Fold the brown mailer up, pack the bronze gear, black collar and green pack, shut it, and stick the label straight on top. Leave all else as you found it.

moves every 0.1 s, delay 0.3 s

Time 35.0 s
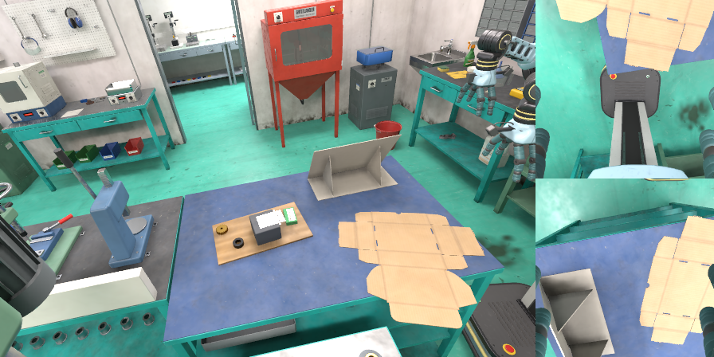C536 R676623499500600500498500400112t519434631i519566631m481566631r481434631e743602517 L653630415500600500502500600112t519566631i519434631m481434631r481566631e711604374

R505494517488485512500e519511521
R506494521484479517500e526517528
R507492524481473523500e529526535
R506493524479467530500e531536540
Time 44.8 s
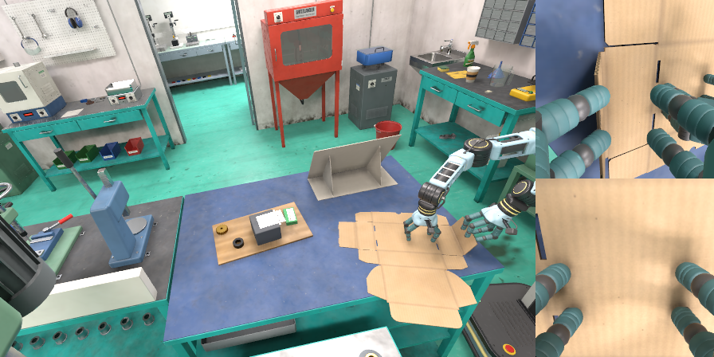C536 R623731442500600500402500519072t519455631i519542631m481543631r481459631e684668486 L658714425452587509414451516025t519525631i519484629m481483629r481525631e701612369

Ri500494500m500493500r500508500 L544510529i500490503m500493501
Rt500504500i500497500m500495500r500505500 L542521516e505501530
Rt500503500i500500501m500497500r500503500 L532531502e497509523
Rt500502500i500501500m500498500r500502500 L521535498i500498500e485520513
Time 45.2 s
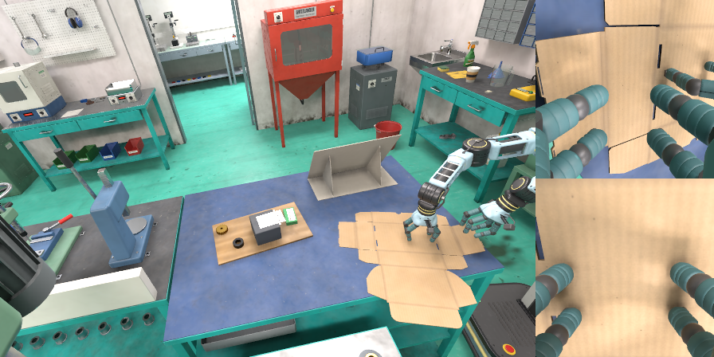C536 R623731442500600500402500519065t519457631i519539631m481541631r481459631e684668487 L663714431451587509415450516030t519525631i519479630m481478631r481525631e701612372

Rt500501500i500502500r500501500 L510531498e479525504
Rm500499500 L501524499e480523498
R500509500i500503500r500500501 L493513501e485517495
Rr500500501 L487506501t500499500i500501500r500499500e489513493
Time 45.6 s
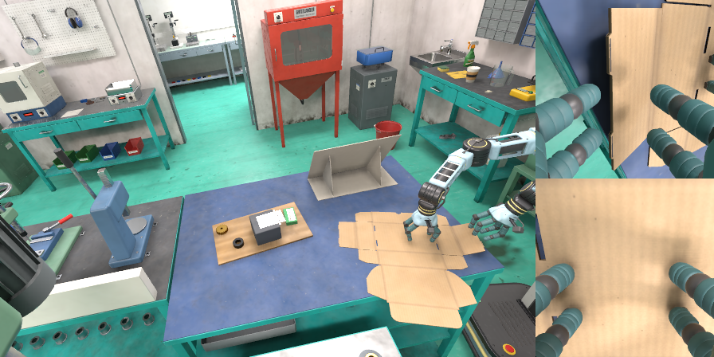C536 R623731442500600500402500519064t519458631i519538631m481542631r481459630e684668487 L673724433451586509415450516034t519525631i519475631m481475631r481525631e701614381

Rt500501501m500500501 L480501503t500495499i500507498m500506499r500493498
L475500503t500495500i500505500m500505500r500495500
Ri500504501r500499501 L473499503t500495500i500505500r500495500
L476498503500500499500t500496500i500503500m500504500r500496500
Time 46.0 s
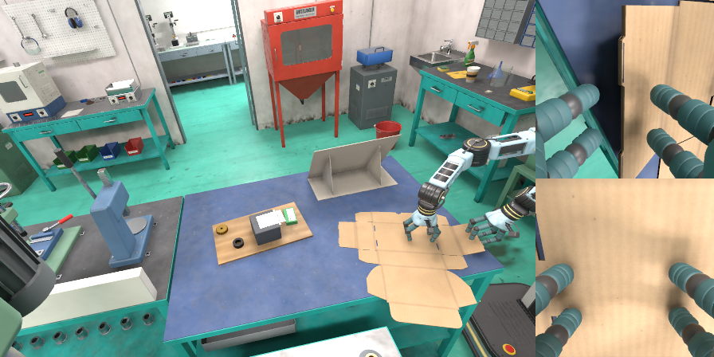C536 R623731442500600500402500519065t519457631i519538630m481541631r481459630e684668487 L671728433451587509415450516034t519525631i519475631m481475631r481525631e695621380

Rm500501500 L483497502499500493500t500495500i500504500m500504500r500495500
Rr500499500 L490496501498500486500t500495500i500505500m500504500r500495500
L496495500497500480500t500495500m500504500r500496500
L499496500497500478500t500495500i500501500m500504500r500496500
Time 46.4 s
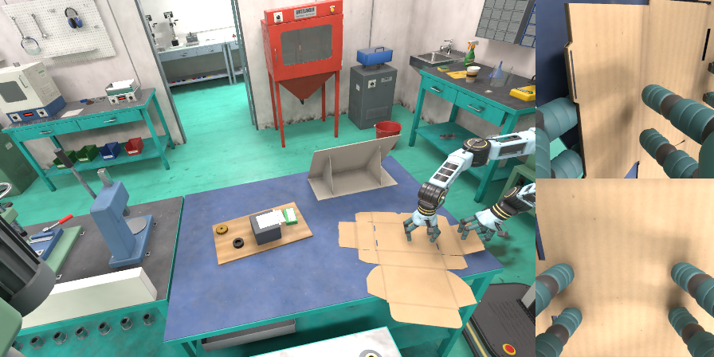C536 R623731442500600500402500519066t519457631i519540631m481541631r481459631e684668487 L663728434452587509414451516022t519519631i519480631m481480631r481519631e693623379

L500497500498500483500t500495500i500499500m500504500r500495500
Lt500495500i500498500m500504500
Lt500495500m500499500r500496500
Lt500495500r500495500
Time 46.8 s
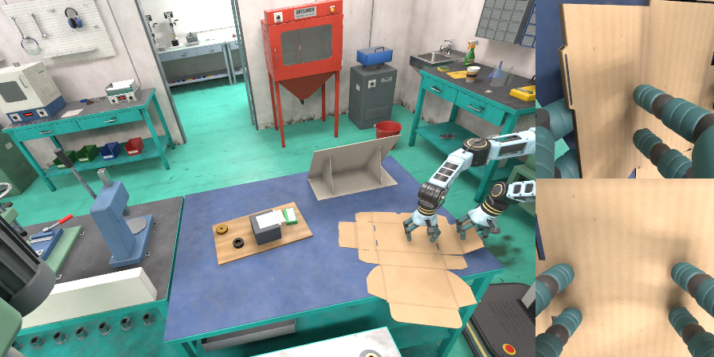C536 R623731442500600500402500519066t519457631i519540631m481541631r481459631e684668487 L662727434471596505406471517013t519512631i519484631m481484631r481514631e691626374

Lt500500499
Lt500501500r500495500
L500500500t500495498i500506498m500507498r500495498
Lt500487494i500518493m500519492r500484491
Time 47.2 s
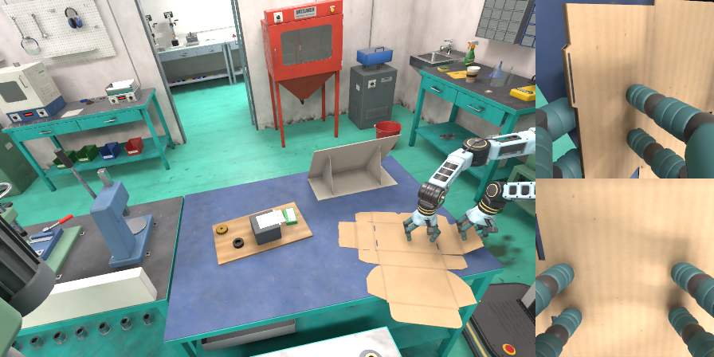C536 R623731442500600499402500519066t519457631i519540631m481541631r481459631e684668487 L662727435476597504405476518010t519508632i519482631m481484631r481509631e689629372

Lt500480490i500528486m500529485r500474483
Lt500481489i500526486m500528484r500473481
Li500523487m500525485r500474482
Lr500475483
R501508500
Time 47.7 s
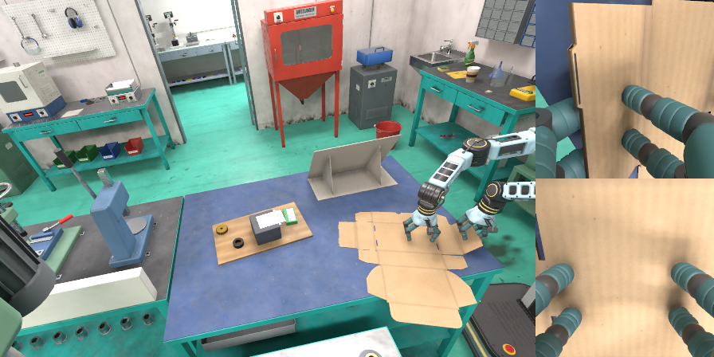C536 R623731442500600499402500519066t519457631i519540631m481541631r481459631e684668487 L662726435476597504405475518000t519505630i519489629m481489630r481505630e689629372

R501500500t500499500i500504500m500502500r500498500
R501489500t500498500i500505500m500504500r500496500 L502500498
R501472500t500497500i500507500m500505500r500495500 L503500494500503499500
R503456500500501501500t500506500i500493500m500493500r500507500 L505499487500506500500
R507450500500507501500t500512500i500488500m500487500r500513500 L508499475500511500500
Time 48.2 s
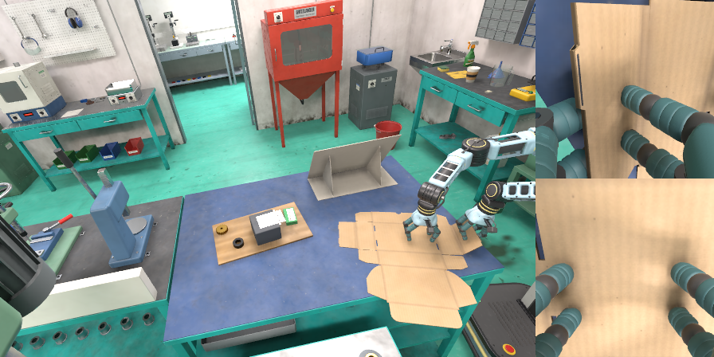C536 R623731442500600500402500519067t519457631i519540631m481542631r481458631e684668488 L662727435475597504405475518000t519504629i519489629m481489629r481504629e689629372

R511454501500514501500t500512500 L510500465500516500500e505492466
R515469501499526502500t500512500i500488500m500488500r500512500 L509501458500519499500e507493458
R519483502498536502500t500504499i500493499m500493499r500507499 L507501457500521499500e508497454
R522494503497543503500t500513497i500480495m500481495r500519495 L505500458500521499500e506508447
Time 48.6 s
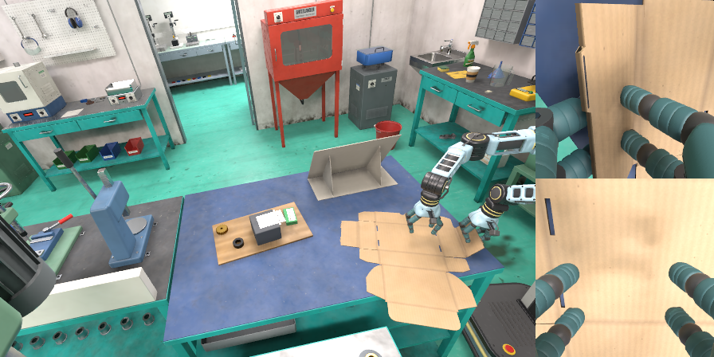C536 R623718442499600500403499523056t519464631i519536631m481536631r481464631e684663490 L663726430476597506407475526000t519503629i519489629m481490629r481504629e690627368

R524498504497546503500t500502500i500498500m500498500r500502500 L504500459500521499500e507517440
R525500504497547503500t500510498i500487497m500488497r500512497 L502500460500521500500e508527438
R525501504497547503500t500498501i500505502m500505502r500496502 L500501460500521500500e512532440
R525500504497547503500t500499501 L498501462499521500500e515532445
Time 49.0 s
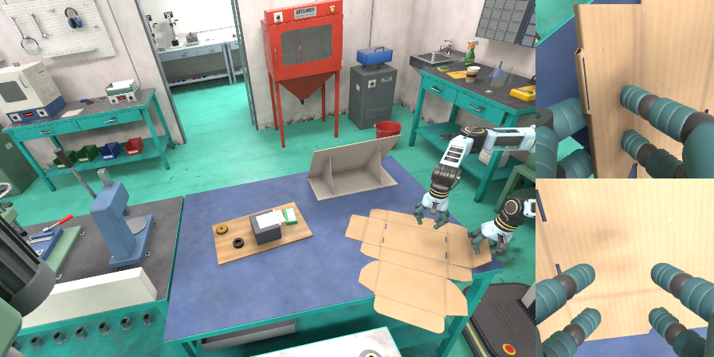C536 R629712443495600499420497559031t519475630i519522629m481522629r481477629e685659498 L664726416478597512415475547000t519503629i519489629m481490629r481504629e692625353

R525500504497547503500r500494502 L496501463499521500500i500524486m500524486r500476484e518531452
R525500504498547502500 L494500465499521500500e519529459
R524500503497547502500 L493501466499521500500e519526466
R524500503495546502500 L491501468499521500500e518519473
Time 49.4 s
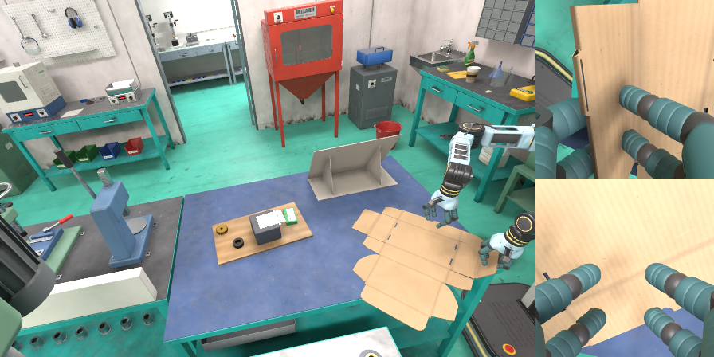C536 R637712444490599499462497592032t519475631i519523630m481524630r481477630e687659506 L664726403482597517429475566000t519503629i519489629m481490629r481504629e695634332

R524500504493546503500 L490501470499521500500e515515480
R525500505492546503500 L488500472499521500500e511511487
R525500505491546503500 L487499475500522500500
R525500504491546503500 L486500476500522500500
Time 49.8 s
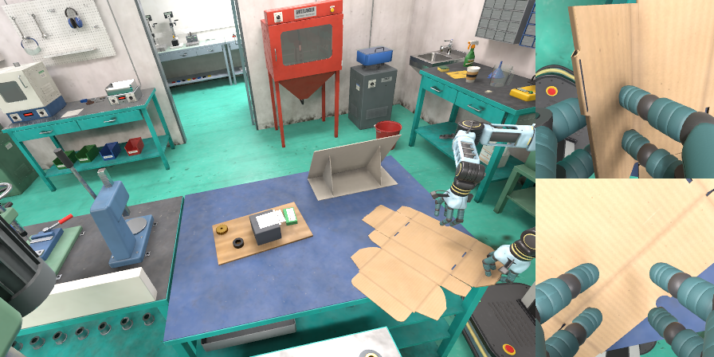C536 R645712444487599501515501599034t519475631i519525631m481525631r481475631e689659510 L661727391486597521447475581000t519502629i519489629m481490629r481504629e701643319

R524499504490546503500 L485500478500522500500
R524499504490546502500e506501511 L484500480499521500500t500485492m500523487
R524499504490546502500 L484500482499522500500
R525500504491546502500 L483500485499522500500
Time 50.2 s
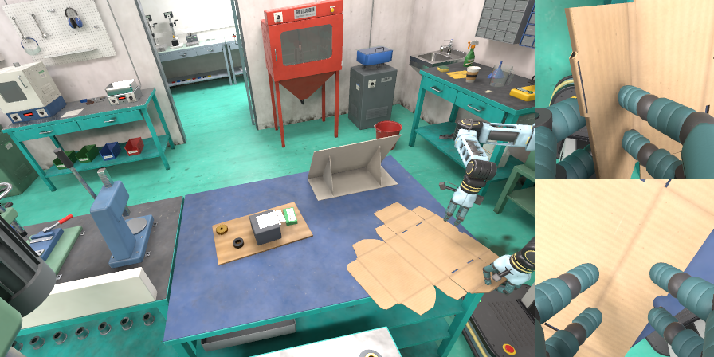C536 R653712445482598500563512577034t519475631i519525631m481525631r481475631e692661516 L656727383492597524468475591000t519502629i519488629m481491629r481505629e705647314

R524500504491544503500 L484499487499521500500
R521500503492538503500 L486499490499517501500i500526485r500474483
R516500503494530502500 L490499494500513501500
R510500502496519501500 L495500497
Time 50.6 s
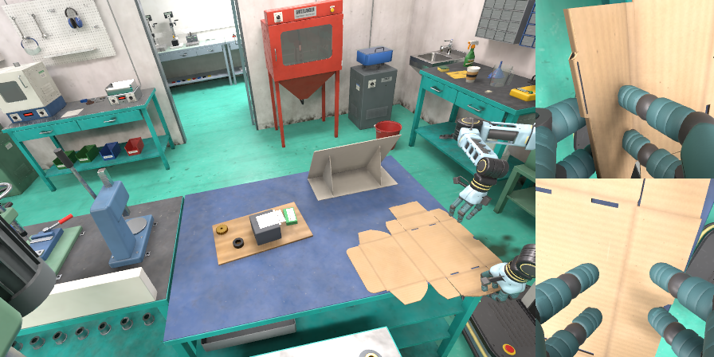C536 R661712446478598499592521532034t519475631i519525631m481525631r481475631e694661520 L650727377498597525491475596000t519502629i519488629m481491629r481505629e705649314

L498500499500504500500
hold
hold
hold
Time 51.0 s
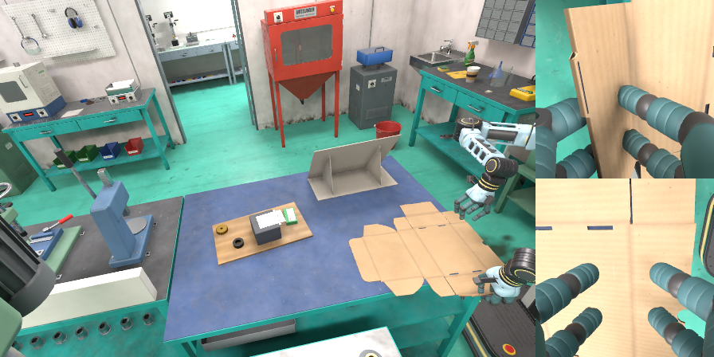C536 R666712447475597500597525499034t519475631i519525631m481525631r481475631e695662521 L646727375501597525504475597000t519502629i519488629m481491629r481505629e703650315

hold
hold
L502500501
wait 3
L502500502
L502500503
L503500505
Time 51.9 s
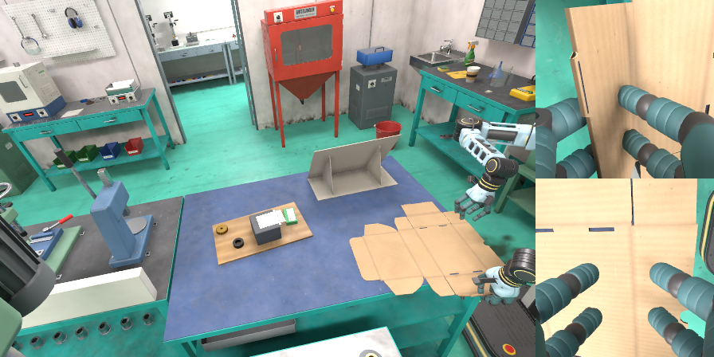C536 R666712447475597500597525498034t519475631i519525631m481525631r481475631e695662521 L646727375501597525505475597000t519502629i519488629m481491629r481505629e703650315

L503500506
L502499506
L502499505
hold
hold
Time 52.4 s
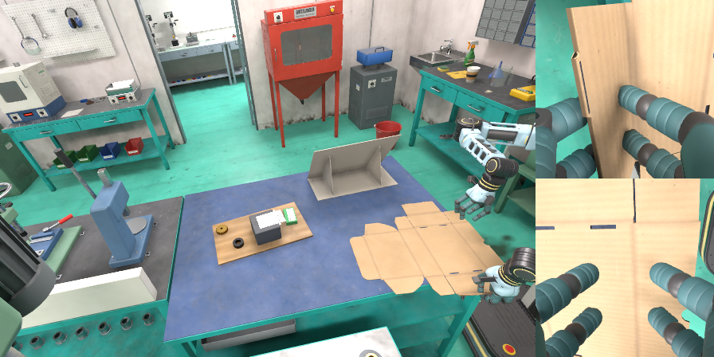C536 R666712447475597500597525498034t519475631i519525631m481525631r481475631e695662521 L647727376501597525505475597000t519502629i519488629m481491629r481505629e703650316

hold
Lt500489494i500521489m500517491r500480488
L501499499t500496498i500507497m500506498r500493497
L501498498t500501500i500499500m500499500r500501500
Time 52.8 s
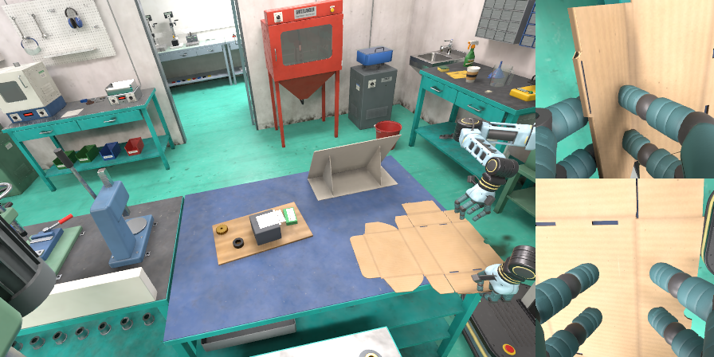C536 R666712447475597500597525498034t519475631i519525631m481525631r481475631e695662521 L647727377501597525505475597000t519502629i519488629m481491629r481505629e702650316

L501493495t500503500i500497500m500497500r500503500
L501476486t500505500i500496500m500496500r500505500
L501458480499500500500t500520501i500482501m500482501r500520501e515485491
L496445490496499500500t500535501i500465500m500465500r500536500
L491444511493498500500t500529502i500459498m500469500r500534500
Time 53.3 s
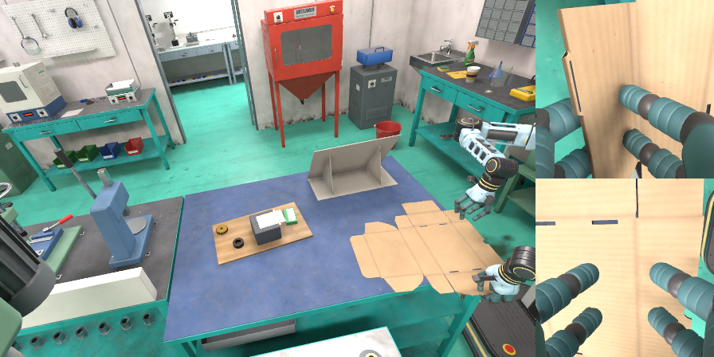C536 R666712447475597500597525498034t519475631i519525631m481525631r481475631e695662521 L647726376501597525505475597002t519504629i519485630m481488630r481507630e703650316

L486462537491497499500t500522501i500476500m500480500r500521500
L483484556490497499500t500509500i500495500m500495500
L483502568490497499500i500507501m500501500
L484510571491497500500i500510501m500502500
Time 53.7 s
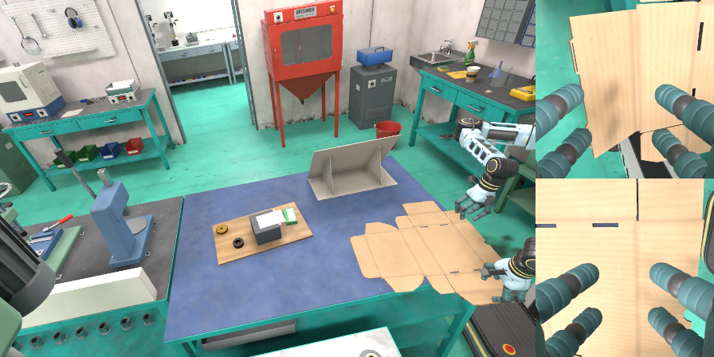C536 R666712447475597500597525498034t519475631i519525631m481525631r481475631e695662521 L646711373500598522504478597060t519533631i519457631m481462631r481535631e705644315

L485513571491497501500t500501500e463498570
L486514569492497501500i500504500e469502573
L487512560493497501500
L490509547495498501500
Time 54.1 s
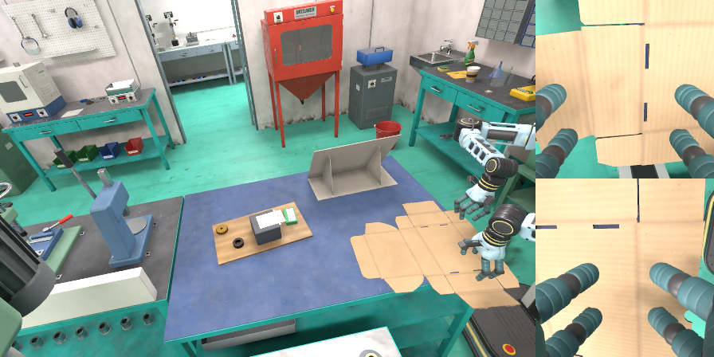C536 R666712447475597500597525498034t519475631i519525631m481525631r481475631e695662521 L640708392501599510500490599073t519542631i519453631m481456631r481543631e692640333

L494505529497499501500
L498503513
hold
hold
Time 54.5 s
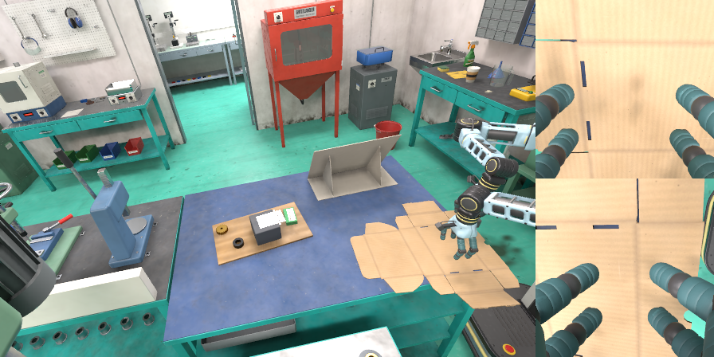C536 R666712447475597500597525498034t519475631i519525631m481525631r481475631e695662521 L636712413501600501497499600069t519543631i519457631m481457631r481543631e685641355

hold
hold
hold
hold
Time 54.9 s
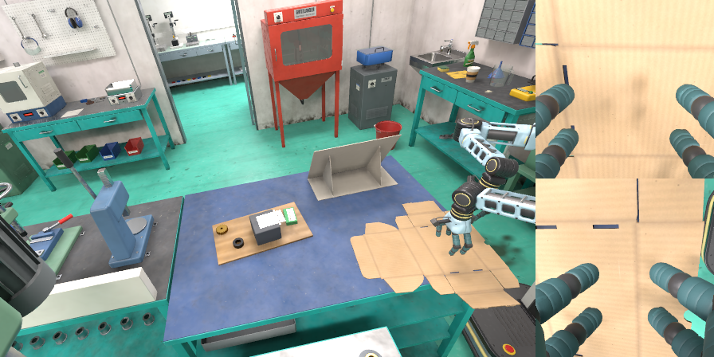C536 R666712447475597500597525498034t519475631i519525631m481525631r481475631e695662521 L635713416500600500497500600069t519543631i519457631m481457631r481543631e684642359

L501499499
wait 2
R517507490500499506500 L501515498
R532516480500498513500 L501531497500501501500
R544523471500497518500 L502544496
R546527470499497521500 L502545496
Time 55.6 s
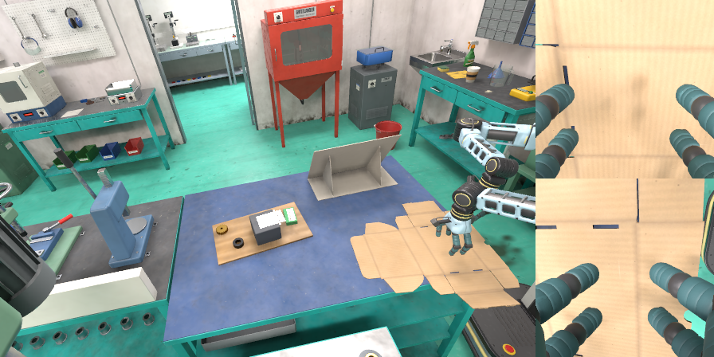C536 R666712447475597500597525498034t519475631i519525631m481525631r481475631e695662521 L635713416500600500497500600069t519543631i519457631m481457631r481543631e684642359

R537536478499498525500e485519462 L502537497
R526545487498499529500e487519460 L501527499
R515544497498499524500e490509468 L501517500
R508535502498499516500e493501477 L501511500
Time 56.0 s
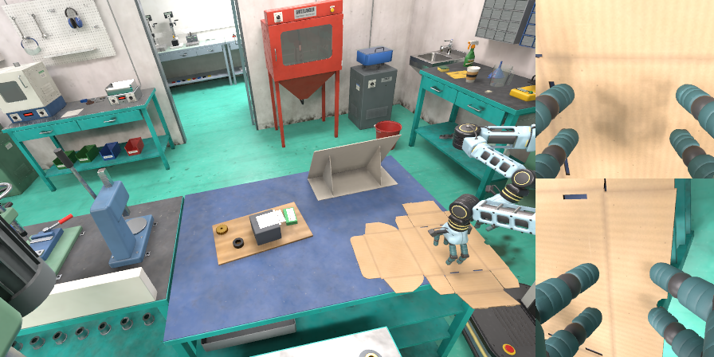C536 R678720438456590500590544501034t519475631i519525631m481526631r481475631e691666514 L635727415500600500498500600069t519543631i519457631m481457631r481543631e682647359

R499521504e496493490
R491509503e498488497
R482500501500500500500e499484505
R476493500 Lm500501501
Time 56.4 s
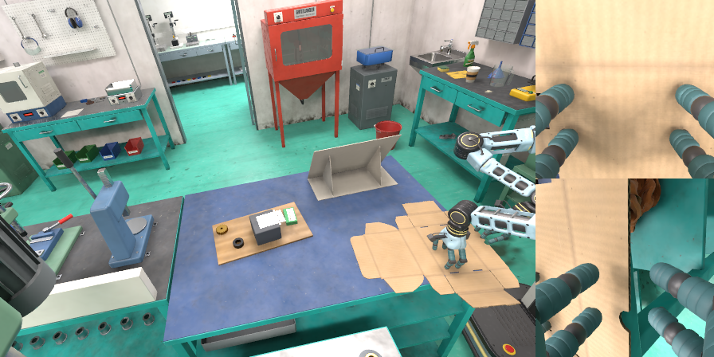C536 R683733436434575499575566501034t519475631i519525631m481526631r481475631e687670503 L635731415499600500498500600069t519543631i519457631m481457631r481543631e682650360

R479484499
R485473499 Lt499501500i500500501
R487467499
R484466499
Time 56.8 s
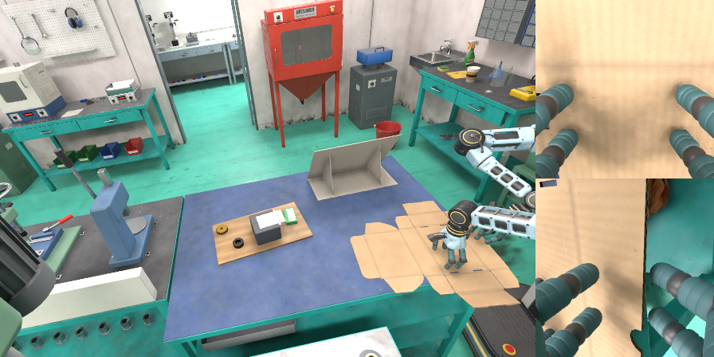C536 R677733437433574499574567501034t519475631i519525631m481526631r481475631e687666503 L635731415499600500498500600069t519543631i519457631m481457630r481543631e682650360

R477470498m500496500
R471474498i500495499 Lm500502501
R466481498i500493499m500493499e504484509
R463488498i500492499m500492499 Lt500501500
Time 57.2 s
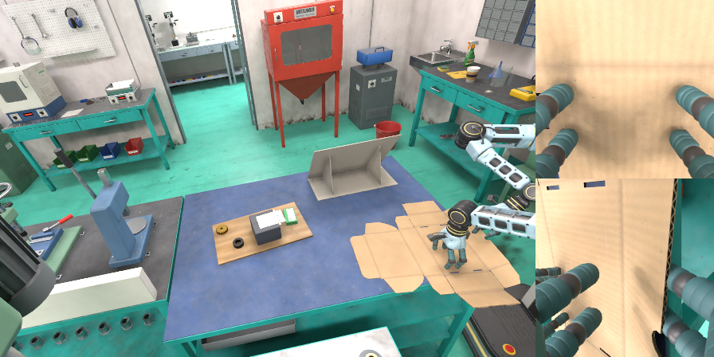C536 R673723437434575499575566501039t519475631i519530632m481530631r481475631e688660506 L635731415499600500498500600070t518543631i519457631m481456631r481542631e682650360

R461497497i500492499m500491499 Lr500501501
R462504498i500493499
R467509498m500493499 Lt501500500m500502501
R474511499i500494499m500493499
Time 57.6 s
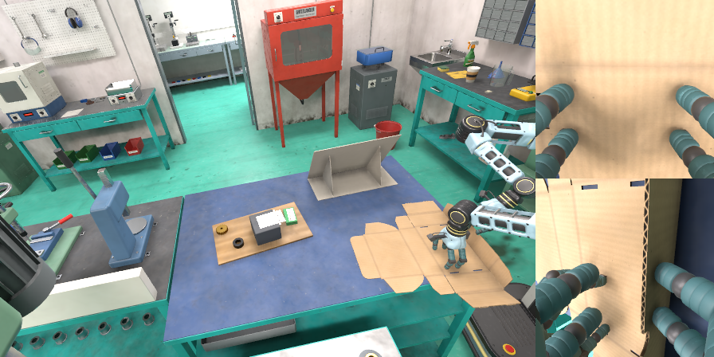C536 R662717437434575499575566501036t519475631i519527631m481528631r481475631e689655509 L635731415499600500498500600070t518543631i519457631m481457631r481543631e682651360

R483509499 Lm500503501
R492503500501498500500i500501500
R505487501504486498500i500504501m500493500
R516472504507472495500 Lr500501501
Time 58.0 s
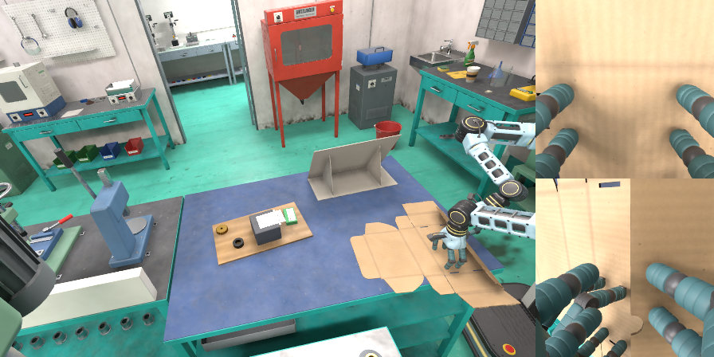C536 R653720436434575499575566501031t519475631i519522630m481526631r481475631e689656510 L635731415499600500498500600070t519543631i519457631m481457631r481543631e682651360

R524464510510461492500i500503501m500497500
R526465519511457491500i500501500m500503500 Lt499500500
R525479532511456490500m500505500
R526493543511455489500
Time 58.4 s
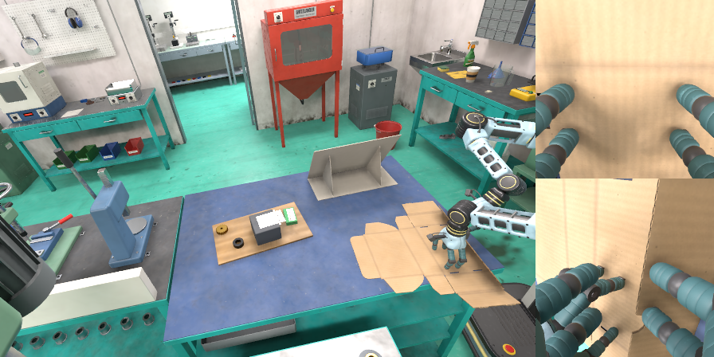C536 R655715437438578490576563519035t519475631i519526631m481520631r481475631e691653514 L635731415500600500498500600070t519543631i519457631m481457631r481543631e682651360

R528504551511455489500
R528508553511455489500
R528509553511455489500
R528510552511455489500
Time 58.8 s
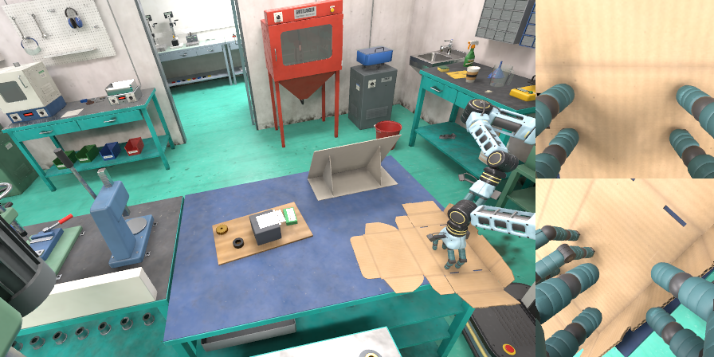C536 R665708447457587474562549562035t519475631i519526631m481524631r481474631e705648531 L635731415500600500498500600070t518543631i519457631m481457631r481543631e682651360

R528512550511455489500 Lm500504500r500502500
R526518546510458489500 Li500500499
R521534534507470492500
R514548522505483495500
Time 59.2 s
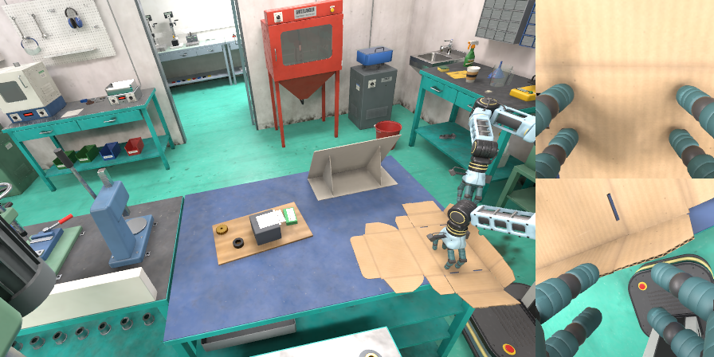C536 R675711464483594470527534590035t519475631i519526631m481525631r481475631e723653545 L635731415500600500498500600070t518543631i519457631m481456631r481542631e682651360

R505543510 Lt501499500r500502501
R495526503
R479508499e482495492 Li500500501m500505501
R464499497
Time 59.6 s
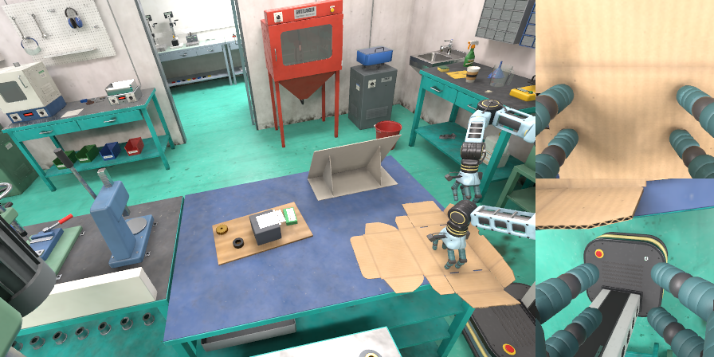C536 R682723475500596474499526596035t519475631i519526631m481525631r481475631e730657548 L635731415500600500498500600070t518543631i519457630m481457631r481543631e682651360

R454496494
R451496491
R453499483 Lm500505501
R458503475t500499500
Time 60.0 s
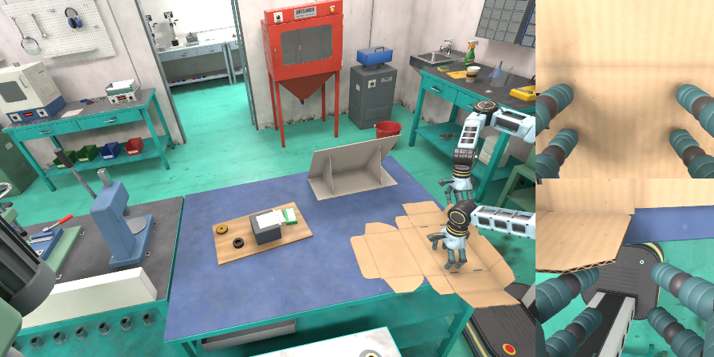C536 R675727476501597474498526597035t519475631i519526631m481525631r481475631e725657546 L635731415500600500498500600070t519543631i519457631m481457631r481543631e682650360

R466505465e462498469 Lr500503501
R474505459e465497468 Lm500506501
R486504454e469497468
R498503451r500496501e475497472 Li500501500
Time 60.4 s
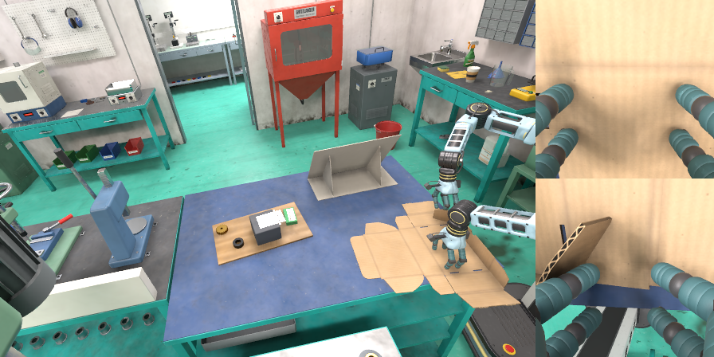C536 R660727471501597475498526597035t518475631i519526631m481525631r481475631e712656539 L635731415500600500498500600070t519543631i519457631m481456631r481542631e682650360

R509501458e483497479
R515498468r500496501e489496485
R513498482 Lm500506501
R504498493499500500500
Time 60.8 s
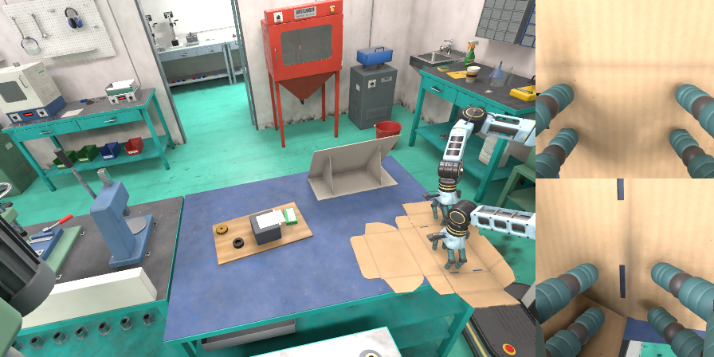C536 R654728456501597475498525597036t518474631i519526631m481525631r481477630e701655528 L635731415500600500498500600069t519543631i519457631m481457631r481543631e682650360

R485496509496500500500
R468492524493500499500
R459485536491500499500 Lr500502500
R458479542491500499500r500501500 Li500499500
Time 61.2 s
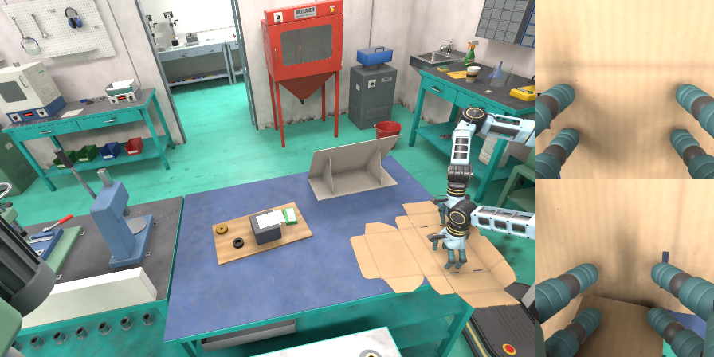C536 R657727450501597474498526597036t518474631i519526631m481525631r481474631e698654525 L635731415500600500498500600069t519543631i519458631m481457631r481543631e682651360

R456474539491500500500
R453474534491500500500
R447479527491500500500 Lt499501500
R443487521491501500500
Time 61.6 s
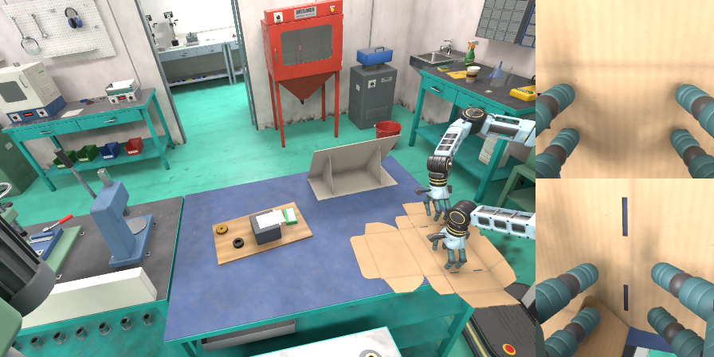C536 R645722462501594465498535594036t518474631i519526631m481525631r481473631e701656529 L635731415500600500498500600069t519542631i519458631m481457631r481543631e682651360

R443501516492501500500
R448513512493501500500
R465524506495500501500
R483528502 Lm500505500
